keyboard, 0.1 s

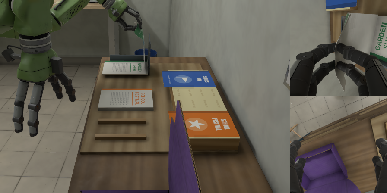R -215 378 579, 0 100 0, 34 0 94, 126, tips 18 -74 147, 18 74 147, -18 74 147, -18 -74 147. L -24 414 1323, 77 64 1, -64 77 -1, 0, tips 18 3 145, 18 -8 147, -18 -7 146, -18 3 144. Base. Camera 644, 1 50 86, 100 -2 0

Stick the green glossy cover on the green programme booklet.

L> d5 f3
